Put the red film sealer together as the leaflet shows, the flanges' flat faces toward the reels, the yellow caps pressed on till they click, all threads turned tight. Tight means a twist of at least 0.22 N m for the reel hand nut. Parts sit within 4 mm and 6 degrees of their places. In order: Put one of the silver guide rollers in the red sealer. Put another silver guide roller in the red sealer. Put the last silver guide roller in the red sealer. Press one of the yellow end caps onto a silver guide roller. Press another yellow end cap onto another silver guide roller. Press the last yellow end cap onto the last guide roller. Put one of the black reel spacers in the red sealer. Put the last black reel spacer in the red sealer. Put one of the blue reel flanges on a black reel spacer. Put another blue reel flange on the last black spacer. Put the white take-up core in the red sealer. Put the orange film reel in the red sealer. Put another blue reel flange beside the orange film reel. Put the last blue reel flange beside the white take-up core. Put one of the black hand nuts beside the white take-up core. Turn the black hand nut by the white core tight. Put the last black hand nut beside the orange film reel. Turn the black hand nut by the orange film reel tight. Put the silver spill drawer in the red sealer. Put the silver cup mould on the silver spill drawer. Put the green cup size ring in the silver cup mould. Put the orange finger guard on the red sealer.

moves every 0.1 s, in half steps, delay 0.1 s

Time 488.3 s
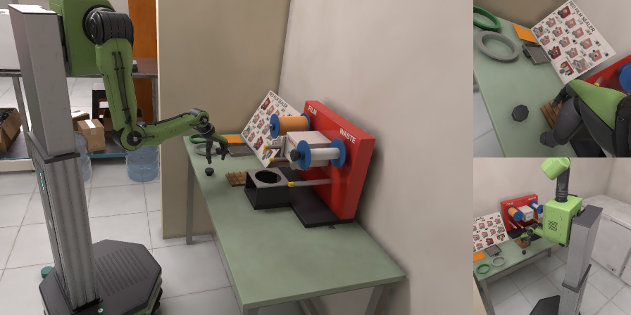C526 R490669584504599490577503564038t515510624i515583625m506544574r490540566e414621525

R486514511516514503500
R490508507508508501500
hold
R499502502500500500500
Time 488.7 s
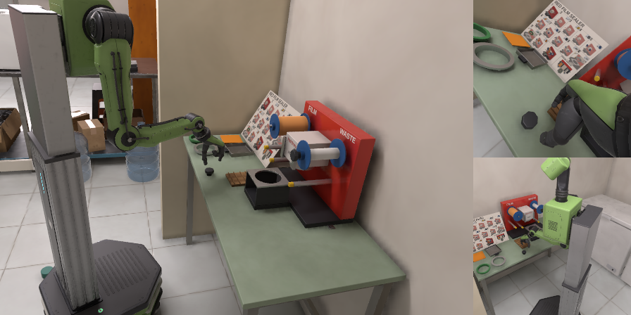C526 R487671586502600498581500558038t515510624i515583625m506544574r490540566e411622524

R500500500
hold
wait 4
R492520512502498501500
R485538524503498503500
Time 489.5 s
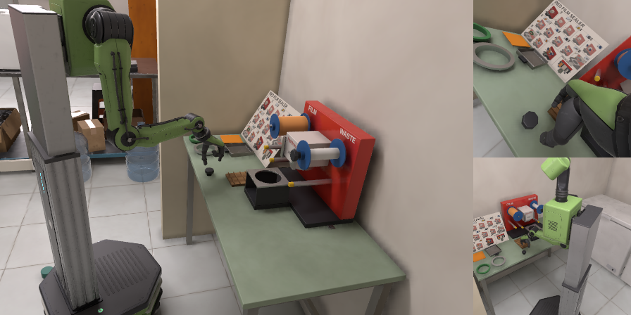C526 R487673587502600498581499559038t515510624i515583625m506544574r490540566e411622525

R482542525503498503500
R487540518504498502500
R493536510
R497530503
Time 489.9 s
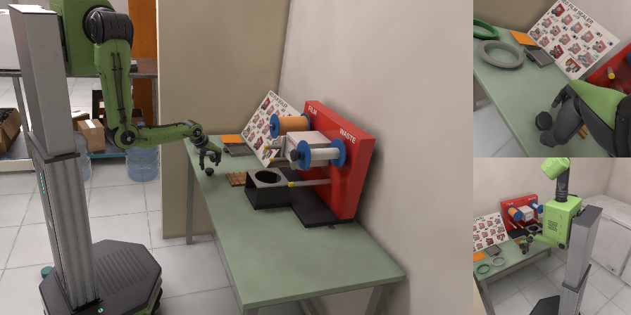C526 R484682591500600500580500560038t515510624i515583625m506544574r490540566e410622529

R500522500
R500516500
R500510500
hold
